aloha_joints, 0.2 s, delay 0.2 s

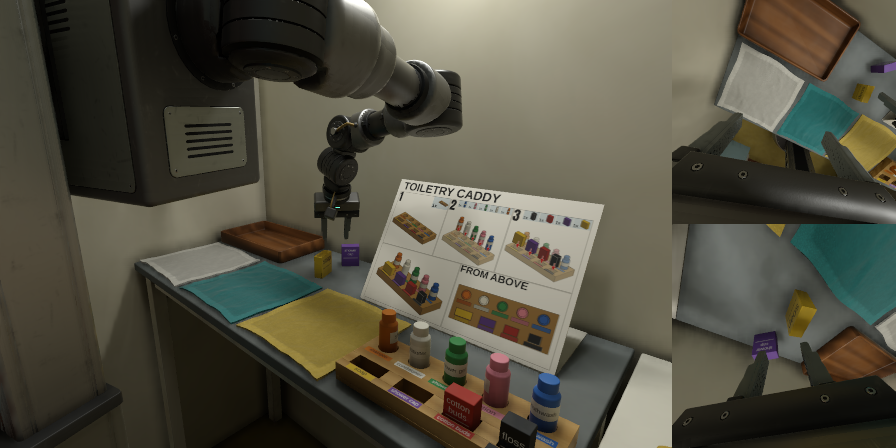R joints 78 13 -100 86 -56 -25 123, 593 -31 913, 35 23 -91, -54 84 0, 45. L joints 117 35 -116 107 -74 18 159, 513 274 1113, 0 0 -100, 0 -100 0, 110. Torso joints 827. Camera -291 -528 1219, 84 47 -27, 49 -87 -1
[2.037, 0.618, -2.023, 1.870, -1.298, 0.309, 2.779, 1.00, 1.368, 0.234, -1.739, 1.499, -0.977, -0.432, 2.145, 0.41, 0.827]

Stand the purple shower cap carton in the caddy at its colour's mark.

[2.038, 0.619, -2.022, 1.871, -1.299, 0.310, 2.779, 1.00, 1.355, 0.196, -1.773, 1.247, -0.878, -0.324, 1.998, 0.41, 0.826]
